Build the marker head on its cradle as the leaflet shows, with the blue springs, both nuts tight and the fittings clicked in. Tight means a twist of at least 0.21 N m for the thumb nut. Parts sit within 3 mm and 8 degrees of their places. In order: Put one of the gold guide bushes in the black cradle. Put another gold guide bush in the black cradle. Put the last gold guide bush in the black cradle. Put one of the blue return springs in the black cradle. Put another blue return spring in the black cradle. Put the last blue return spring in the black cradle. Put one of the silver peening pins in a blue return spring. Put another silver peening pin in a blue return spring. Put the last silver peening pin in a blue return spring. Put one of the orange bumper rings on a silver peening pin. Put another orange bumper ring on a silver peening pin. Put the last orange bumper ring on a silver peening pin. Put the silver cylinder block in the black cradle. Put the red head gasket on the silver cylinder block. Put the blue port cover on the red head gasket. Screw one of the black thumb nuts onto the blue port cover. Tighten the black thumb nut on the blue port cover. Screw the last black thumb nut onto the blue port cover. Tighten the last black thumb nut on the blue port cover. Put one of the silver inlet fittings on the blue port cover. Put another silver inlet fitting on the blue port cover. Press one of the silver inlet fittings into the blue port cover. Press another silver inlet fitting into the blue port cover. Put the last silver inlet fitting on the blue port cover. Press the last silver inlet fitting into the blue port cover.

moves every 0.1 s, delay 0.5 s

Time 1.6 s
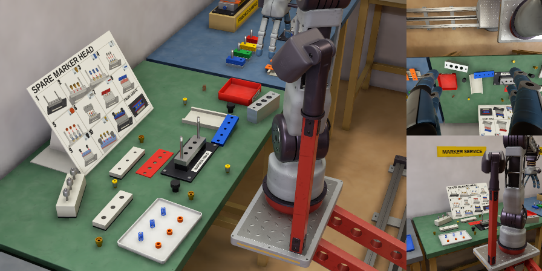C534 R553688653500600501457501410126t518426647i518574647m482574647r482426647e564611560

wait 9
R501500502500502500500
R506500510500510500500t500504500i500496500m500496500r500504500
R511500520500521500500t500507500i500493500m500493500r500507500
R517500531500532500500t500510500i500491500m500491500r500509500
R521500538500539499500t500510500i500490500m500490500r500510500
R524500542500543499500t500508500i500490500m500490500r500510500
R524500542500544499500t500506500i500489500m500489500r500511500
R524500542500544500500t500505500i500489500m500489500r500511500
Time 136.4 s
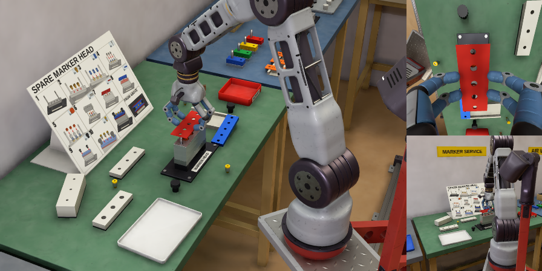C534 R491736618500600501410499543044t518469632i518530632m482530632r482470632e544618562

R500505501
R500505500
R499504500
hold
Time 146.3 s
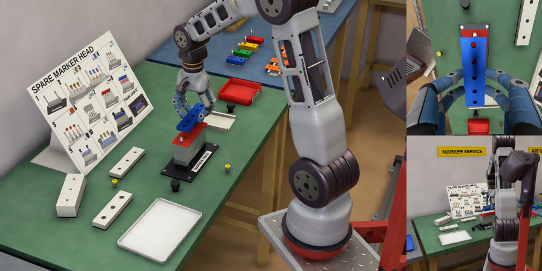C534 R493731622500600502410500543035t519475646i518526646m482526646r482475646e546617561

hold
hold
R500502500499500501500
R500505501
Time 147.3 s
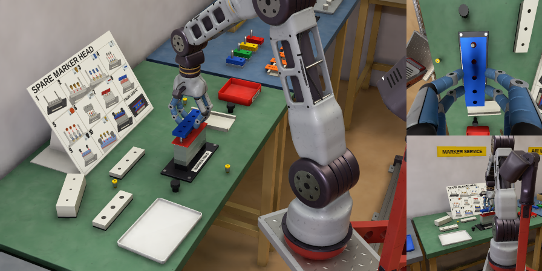C534 R492734621499600499410500543035t519475646i518526646m482526646r482475646e544618563

R500506500
hold
hold
Rt500510497i500485496m500485496r500514496
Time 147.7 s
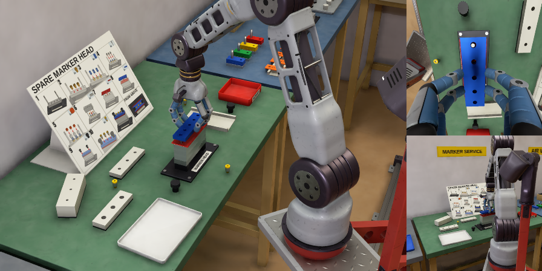C534 R492737621499600499410500543034t519475646i518526646m482526646r482475646e543619564

Rt500503499i500495499m500495499r500505499
Rt500499500i500501500m500501500r500499500
hold
Ri500501500m500501500
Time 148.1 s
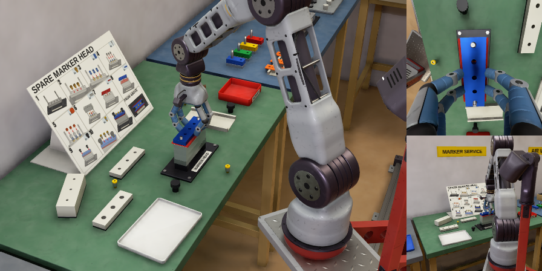C534 R492739621499600499410500543035t519475646i518526646m482526646r482475646e542619565

Rt500499500r500499500
R500500500t500497500i500503500m500503500r500498500
Rt500495500i500505500m500505500r500495500
Ri500504500
hold
R499499499
R499491498
R498483495500497500500
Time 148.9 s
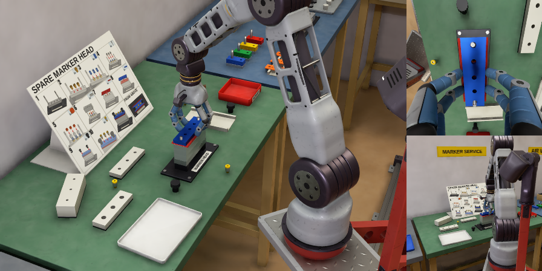C534 R492739621499600499410500543042t519471646i518529646m482529646r482472646e542619565

R494482486500485500500
R489487475500470500500
R486492467500460500500
R485494463500456500500
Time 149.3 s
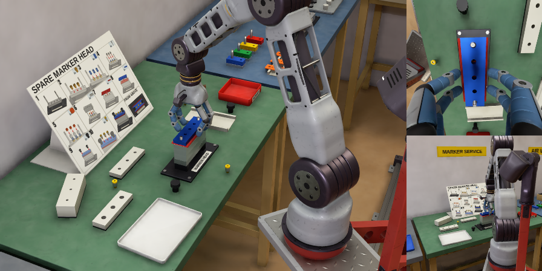C534 R492739621499600499410500543048t519468646i518532646m482532646r482468646e543619564

R484495460499455500500
R483495460499455500500
R483496461500455500500
R484499463500456500500
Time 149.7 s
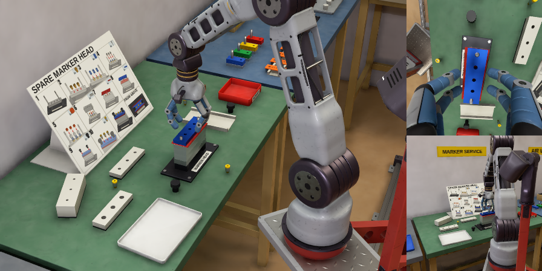C534 R489733613500600500401500516048t519468646i518532646m482533646r482468646e545617558

R487510468499463500500
R489524475499472500500
R494539485499484501500
R498547494
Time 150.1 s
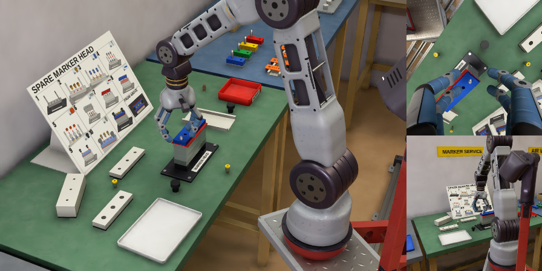C534 R482731597500600500412500453048t519468646i518532646m482533646r482468646e545615550

R500542500
R500530500
R500517500
R500509500
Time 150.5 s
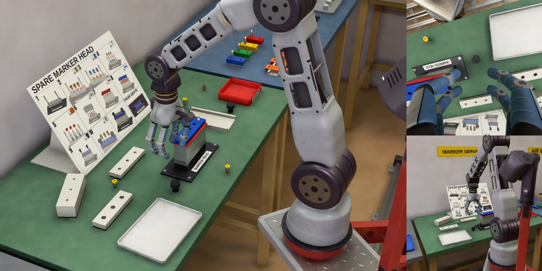C534 R476737585501600500444501417048t519468646i518532646m482533646r482468646e540616549

R500503500
hold
hold
hold
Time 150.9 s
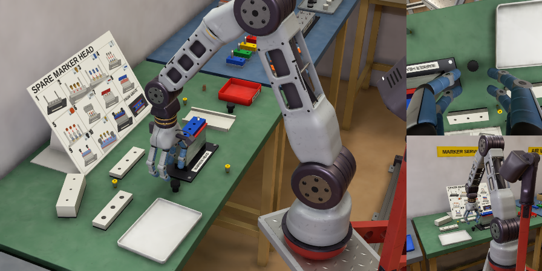C534 R476752584500600500446500416048t519468646i518532646m482533646r482468646e532620554

R502508501t500503500i500497500m500497500r500503500
R502515502t500504500i500495500m500496500r500505500
R502518502500500499500i500496500m500496500r500504500
R501515501t500502500i500496500m500496500r500504500
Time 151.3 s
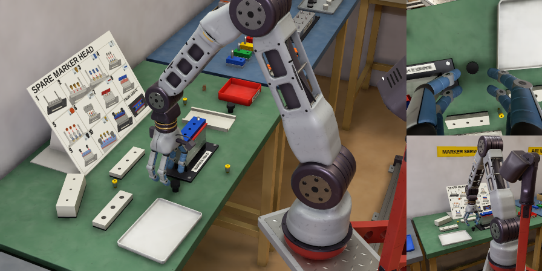C534 R476754584500600500445500416048t519468646i518532646m482533646r482468646e531620554

R500509500t500507499i500490498m500490498r500510498
Rt500499500i500499500m500500501r500500501
R500500500t500499501i500502501m500502501r500498501
Ri500505501
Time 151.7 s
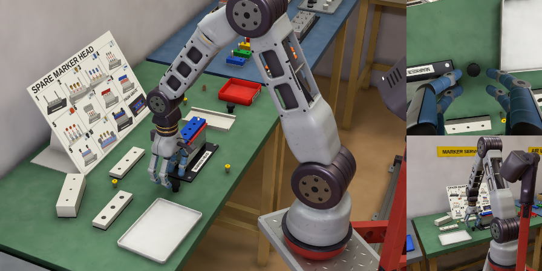C534 R477758585500600500445500416041t519471646i518528646m482529646r482472646e528622556

Rt500501500i500499500m500498500r500502500
Rt500505500i500494500m500494500r500506500
Rt500508500i500490500m500490500
Rt500505500i500495500m500495500r500506500
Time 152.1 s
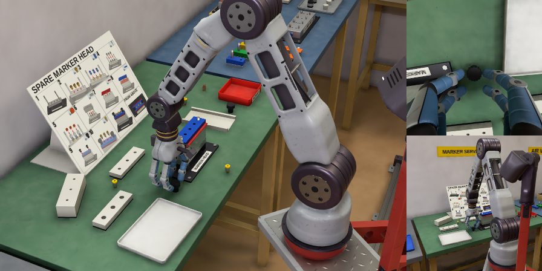C534 R477761585500600500445500416036t519473646i518525646m482526647r482475647e527623557

Rt500505500i500495500m500495500r500506500
Rt500504498i500495498m500496498r500505498
Rt500509497i500487496m500489496r500510496
Rt500513495i500480492m500483493r500516493
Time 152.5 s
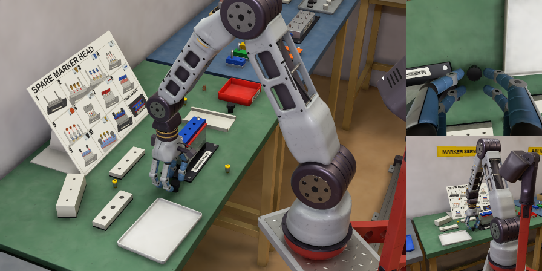C534 R477761585500600500445500416028t519477647i518521647m482522647r482478647e527623557

R500499500t500514495i500480492m500485494r500514494
R500491500t500515495i500479492m500489496r500510496
R500480500m500493497
R500466500
